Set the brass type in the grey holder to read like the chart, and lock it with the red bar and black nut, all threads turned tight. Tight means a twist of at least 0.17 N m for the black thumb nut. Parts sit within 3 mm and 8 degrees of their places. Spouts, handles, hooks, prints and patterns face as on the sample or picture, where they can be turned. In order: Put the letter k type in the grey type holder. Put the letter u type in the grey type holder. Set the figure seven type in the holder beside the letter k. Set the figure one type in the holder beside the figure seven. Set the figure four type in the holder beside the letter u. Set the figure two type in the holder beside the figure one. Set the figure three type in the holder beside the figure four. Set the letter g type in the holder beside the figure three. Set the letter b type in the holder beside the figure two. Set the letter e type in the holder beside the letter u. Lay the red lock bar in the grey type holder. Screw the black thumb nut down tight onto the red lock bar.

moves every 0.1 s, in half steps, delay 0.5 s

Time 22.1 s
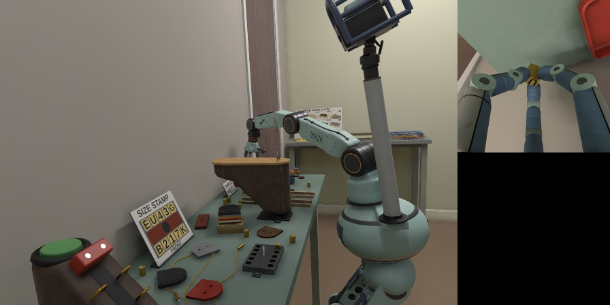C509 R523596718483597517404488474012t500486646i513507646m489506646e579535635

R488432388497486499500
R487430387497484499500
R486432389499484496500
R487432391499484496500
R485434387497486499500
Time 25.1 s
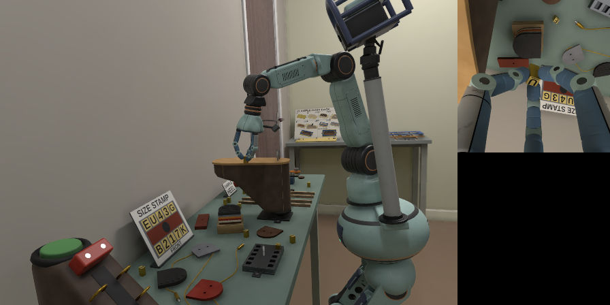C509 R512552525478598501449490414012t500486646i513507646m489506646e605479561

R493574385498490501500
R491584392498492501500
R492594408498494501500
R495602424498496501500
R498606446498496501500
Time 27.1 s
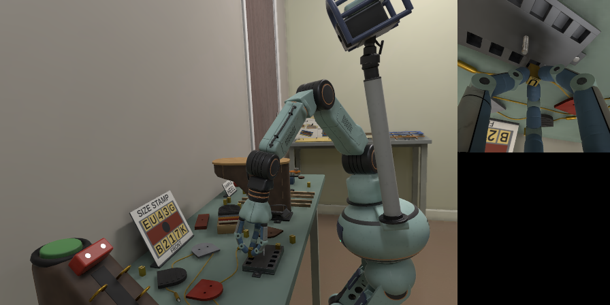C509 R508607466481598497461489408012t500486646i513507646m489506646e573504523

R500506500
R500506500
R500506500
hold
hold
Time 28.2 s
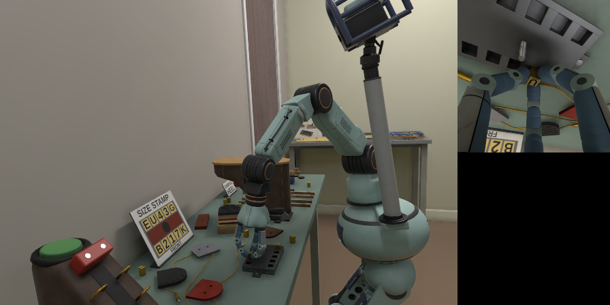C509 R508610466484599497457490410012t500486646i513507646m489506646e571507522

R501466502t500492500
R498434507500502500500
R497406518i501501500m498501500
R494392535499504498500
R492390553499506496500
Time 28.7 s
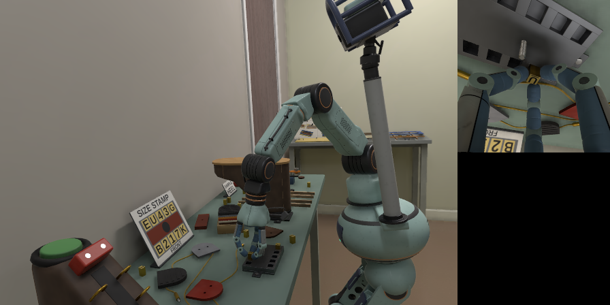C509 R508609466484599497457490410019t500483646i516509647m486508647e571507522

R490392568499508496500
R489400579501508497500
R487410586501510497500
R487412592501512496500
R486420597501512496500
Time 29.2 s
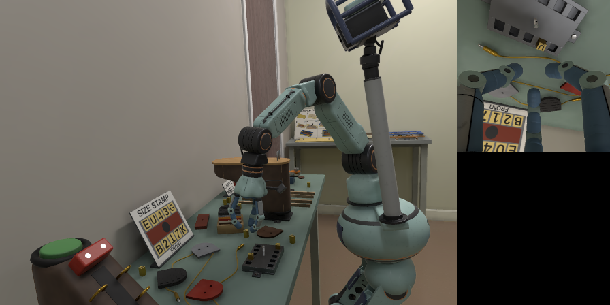C509 R507587472485599496455490411032t500476646i521512646m479512646e576499529

R485424599501512496500
R485432605501510496500
R484440610501510496500
R484452616501512496500
R483462619501512497500
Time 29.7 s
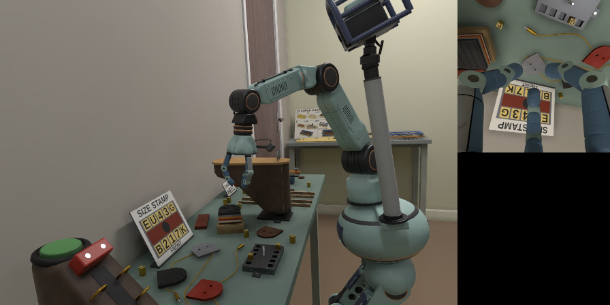C509 R504561495487599497447491416032t500476646i521512646m479512646e583490543

R484474622501512497500
R483484625501512496500
R484492629501512496500
R483498627501510497500
R483500627501510497500
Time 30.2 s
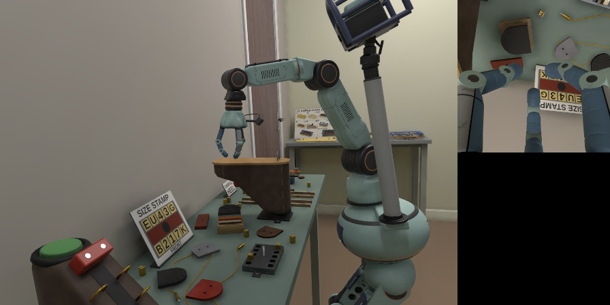C509 R500545525490600497438492422032t500476646i521512646m479512646e587486555

R483502627501512497500
R481504627503512495500
R483506625503512495500
R484518622501512497500
R485536620501512497500
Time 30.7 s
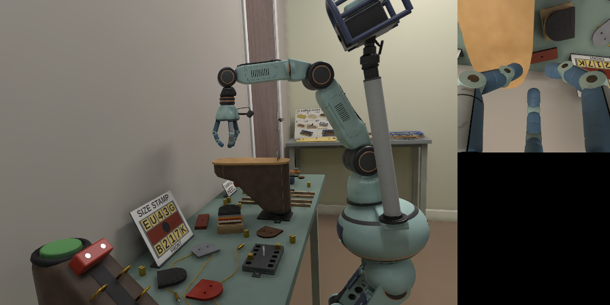C509 R496541560493600498431494428032t500476646i521512646m479512646e587486564

R487562605503510497500
R488586583503510497500
R493606552501510497500
R498620532501510497500
R500624513502508499500
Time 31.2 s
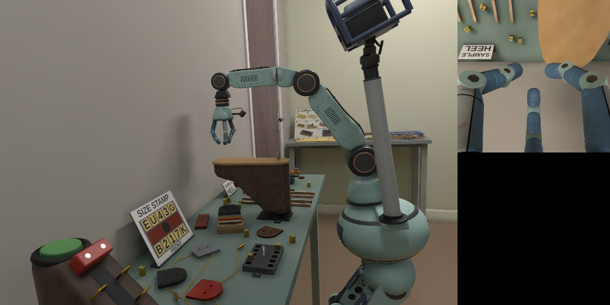C509 R491544593496600498423496437032t500476646i521512646m479512646e578491574

R501626502502506499500
R501624497502504499500
R503612497
R505592496
R507566496
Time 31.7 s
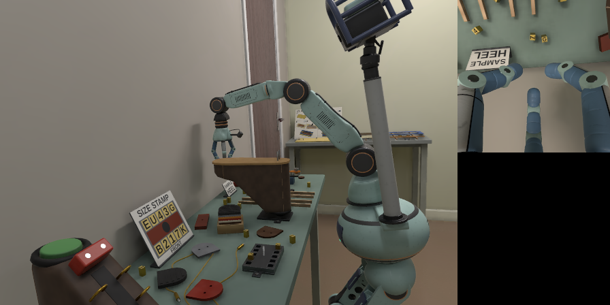C509 R489571611500600499417499444032t500476646i521512646m479512646e571498582

R508542493
R508528493
R505512496
hold
hold
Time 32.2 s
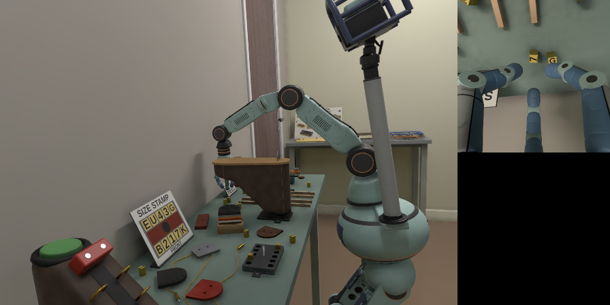C509 R489601610500600500416500446032t500476646i521512646m479512646e565504584

hold
R498522501500504500500t500505500i497498500m504498500
R499540503500506500500
R501536502t500505500i496498500m504498500
R501518502500502500500t500505500i496498500m504498500
R500506500t500505500i496498500m504498500
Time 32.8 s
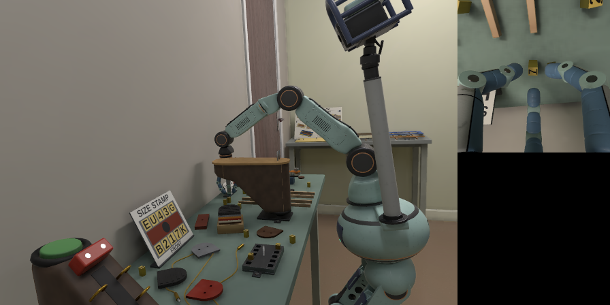C509 R491606609500600500416500446032t500476646i521512646m479512646e564504584

Rt500505500i496498500m504498500
Rt500505500i496498500m504498500
R500498500t500501500i496498500m502499500
R500484500t500502498i497498498m503498498
R500462500t500506497i493495496m508495496
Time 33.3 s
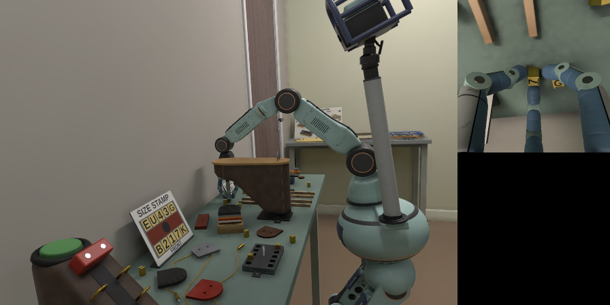C509 R491612610500600500414500449021t500482647i517510646m484510646e562507585

R500426500500496500500t500509496i490494494m511493494
R500396500500492500500t500507497i493496496m508495496
R500376500500488500500
R498370501499482498500t500507496i492495495m509495495
R498368501499476498500t500508496i490494494m510495494
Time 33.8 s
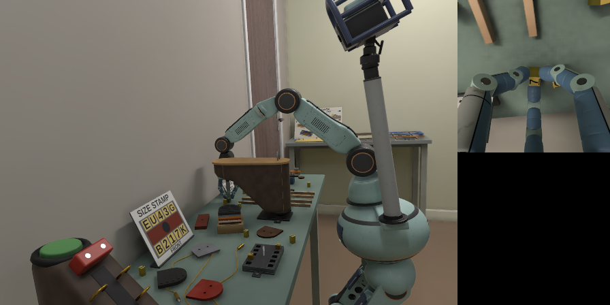C509 R491611610500600500414500449015t500486647i513508647m486508647e562507585

R499370496500472500500t500509496i489493494m512494494
R503372482500468500500
R508380466499466498500
R514398439499466498500
R521416414500464500500
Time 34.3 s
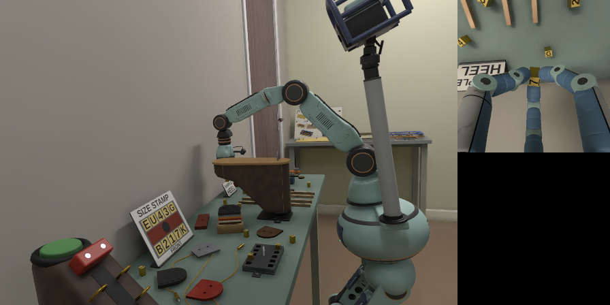C509 R491583610500600500419500441012t500487646i513508646m487507646e570499582

R529444392500464500500
R532468381499466498500
R532486375499466498500
R532498375497464499500
R533500372498464501500
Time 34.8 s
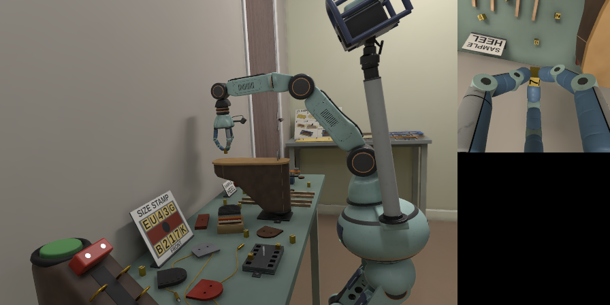C509 R493550602500600500440500420012t500487646i513508646m487507646e576493578

R533500372498464501500
R533504372497464499500
R534508374497466499500
R534516374497464499500
R532526375498464501500
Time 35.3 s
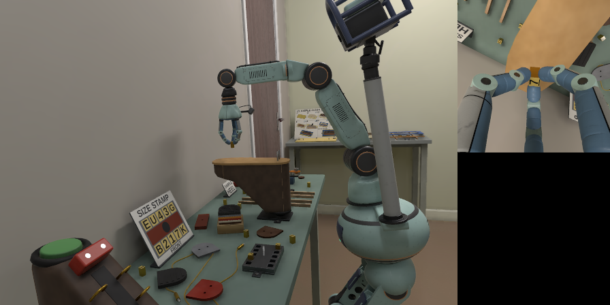C509 R502542570500600501470501405012t500488646i513508646m487507646e588485567

R531540377500464500500
R530552382499464498500
R529564386497464499500
R527574393497466499500
R528580401497466499500
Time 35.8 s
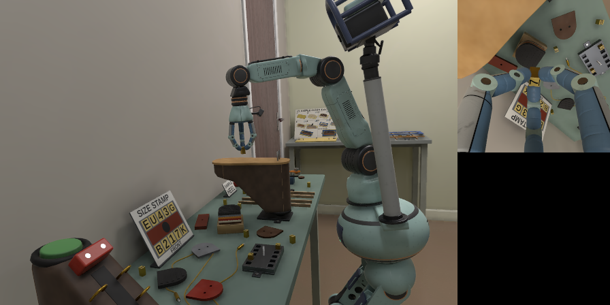C509 R511543535500600500504500400012t500488646i513508646m487507646e594482559

R527588406498466501500
R524594411498470501500
R522598416497474499500m512495493
R518608425497478499500
R516612438498486501500
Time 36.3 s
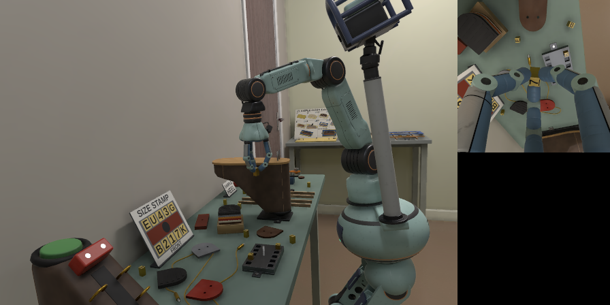C509 R520558504500600501537501407012t500488646i513508646m487507646e591484550

R510606459498492501500
R507596477498496501500
R503572491
R501544497
R500520500
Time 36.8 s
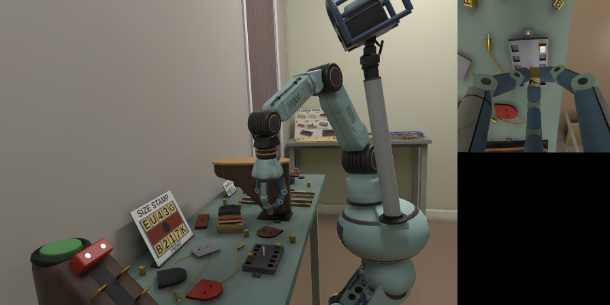C509 R526584480501600501560500420012t500488646i513508646m488508646e584491536

hold
hold
hold
R499500503500494500500
R497504505499486498500
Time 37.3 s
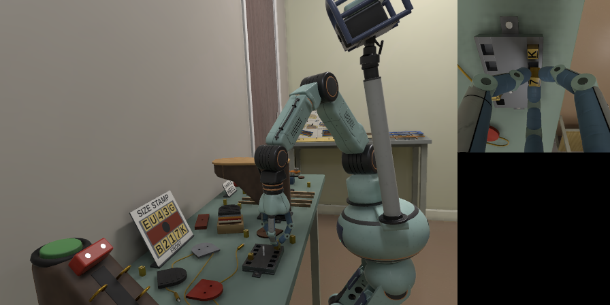C509 R528606473500600500564500423012t500488646i513508646m488508646e578498528

R497506505499484498500
R497506503
R500504500
R499504498
R500506500
R500510500
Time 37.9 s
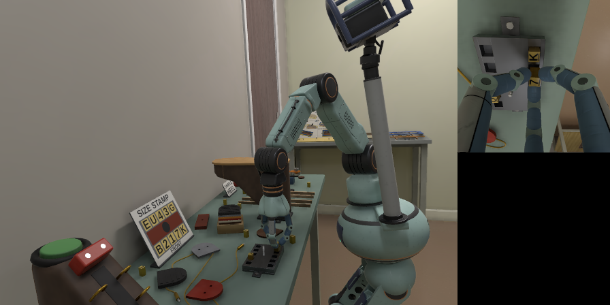C509 R528607474501600500567499426012t500488646i513508646m488508646e577499528

R500512500
R500512500
R500508500
hold
hold
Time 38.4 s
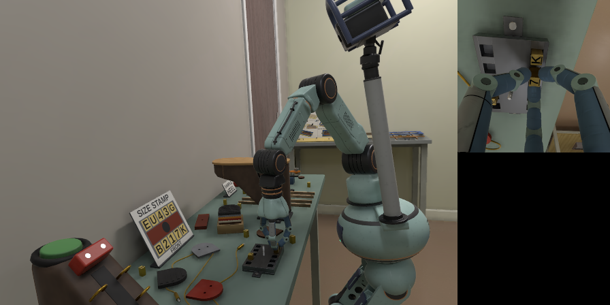C509 R527609474501600500570499428012t500488646i513508646m488508646e577499527

hold
Rt500505498i494496497m506497497
R500498500t500501500i499500500m501500500
Rt500498500i502501500m498501500
R500496500t500496500i503502500m497502500
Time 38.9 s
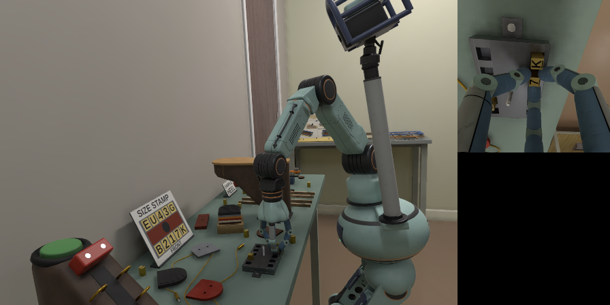C509 R527611474501600500570499428012t500488646i513508646m488508646e576500527

R500482500t500490500i507504500m493504500
R501464502t500490500i507504500m493504500
R499430509500504500500t500494500i504502500m495502500
R498400520502508499500
R498388540502512499500
R496390560500516500500
R493394578500524500500
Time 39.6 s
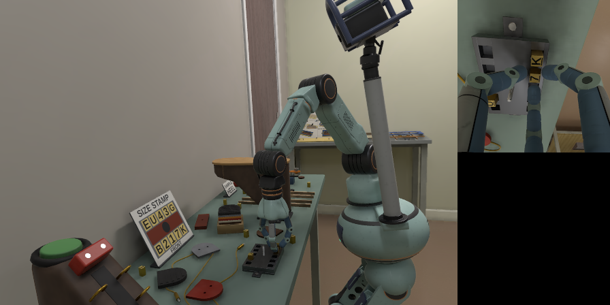C509 R527608474501600500570499428025t500480647i518511646m482511646e577500527

R493406590502530499500
R493416599503534501500
R493420605503538501500
R492424609504542499500
R492428607504542499500
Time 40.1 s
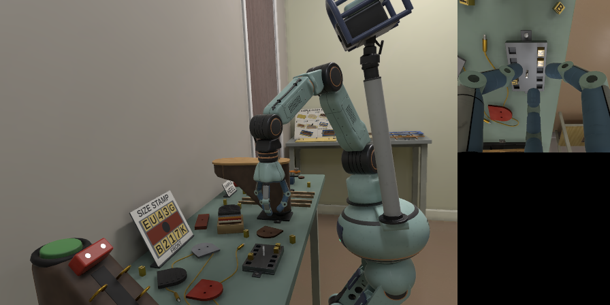C509 R527581485500600500561499421032t500476647i521512646m479512646e585490538

R491428610503542501500
R495432611503542501500
R501436615503544501500
R506442620503544501500
R516452623503542501500
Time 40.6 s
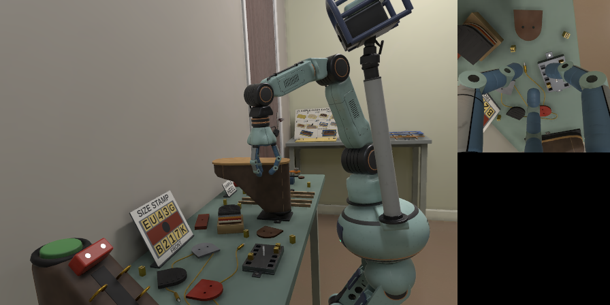C509 R525558513500600500531500405032t500476647i521512646m479512646e597482554

R523462625504542499500
R529474627504542499500
R534484628503542501500
R540492628503544501500
R545498624503542501500
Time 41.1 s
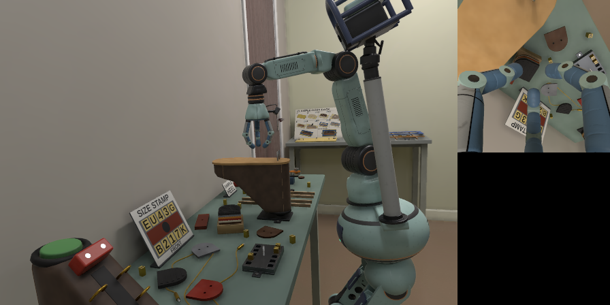C509 R525541544499600501491501400032t500476647i521512646m479512646e608478564

R548502627503542501500
R547502624504542501500
R548504625504544501500
R548506625503544501500
R554514624503542501500
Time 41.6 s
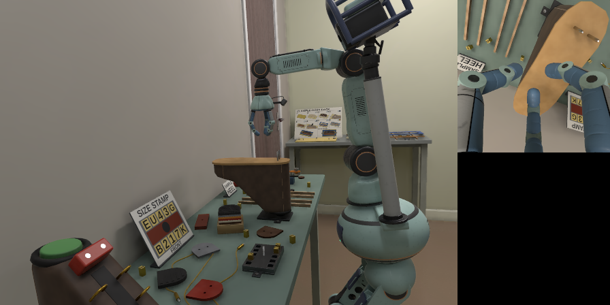C509 R535535578499600502453501412032t500476647i521512646m479512646e620476565

R559526615503542501500
R568544604503542501500
R575558592502542499500
R580574575502542499500
R582588562503542501500
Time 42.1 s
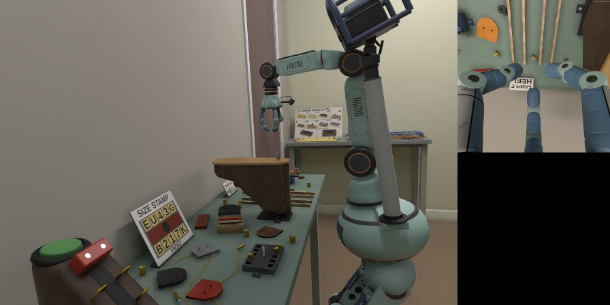C509 R548536611498600503423500437032t500476647i521512646m479512646e622476562

R582596548503540501500
R580600536503538501500
R576608528502532499500
R571614526502526499500
R560618523502520499500
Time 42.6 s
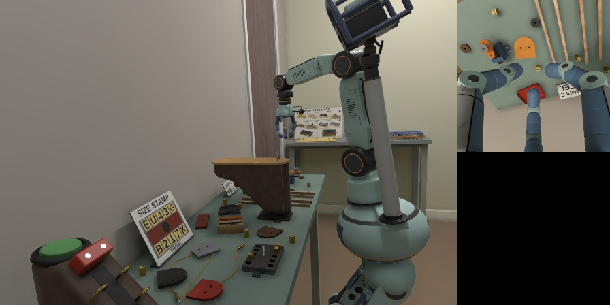C509 R567551636497600503404499471032t500476647i521512646m479512646e618477563

R549622522502516499500
R533616517500510500500
R520604510
R508572506502502499500
R503542501
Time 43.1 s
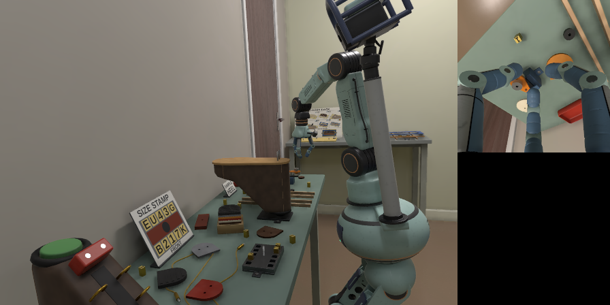C509 R587579645497600505400497501032t500476647i521512646m479512646e615477568

R501520497
R500506500
hold
hold
R503510503500496500500
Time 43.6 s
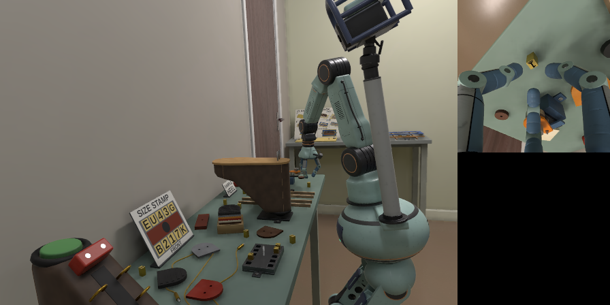C509 R593604649497600505400497508032t500476647i521512646m479512646e609481585

R506518505500492500500
R504526505500494500500
R501530502
R500526500
R500516500
R500506500
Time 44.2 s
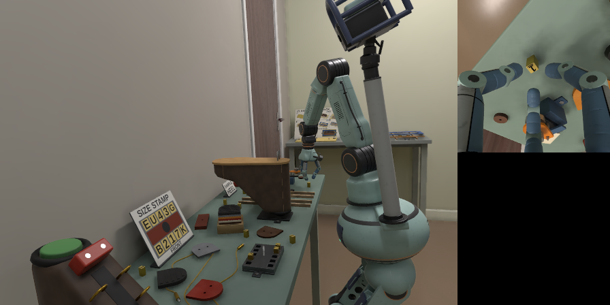C509 R594606649497600506400497507032t500476647i521512646m479512646e609481587

R500502500
hold
hold
Rt500505500i497498500m503498500
hold
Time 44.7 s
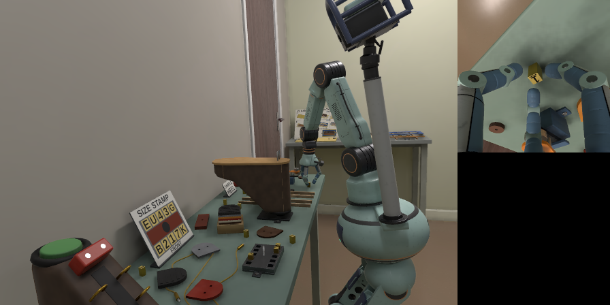C509 R594613650497600505400497504032t500476647i521512646m479512646e607483593

Rt500505500i496498500m503498500
Rt500505500i496498500m504498500
Rt500505500i496498500
Rt500505500i496498500m504498500
Rt500505500i496497500m504498500
Rt500505500i496497500m504498500
Rt500501499i499499499m501500500
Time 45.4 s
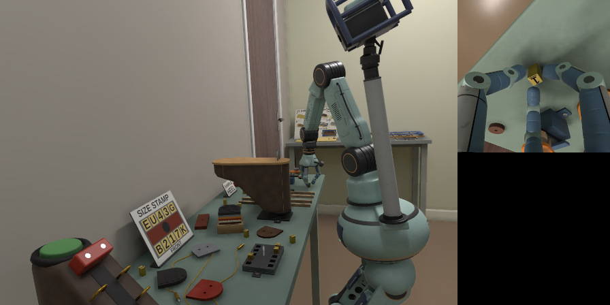C509 R594613650497600505400497504025t500481647i518511646m482510646e607484593

Rt500505497i494496497m505497497
Rt500508495i490494494m509494494
Rt500510495i487493493m512493493
R499492498
R501480496m510494495
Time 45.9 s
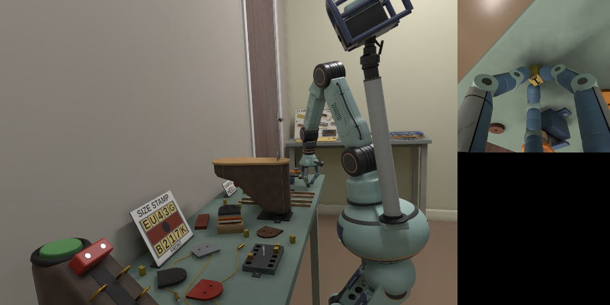C509 R594613650497600505400497504014t500487647i514508647m486508647e607484593

R500474485
R499476471
R484480457500498500500
R464476444
R443472432
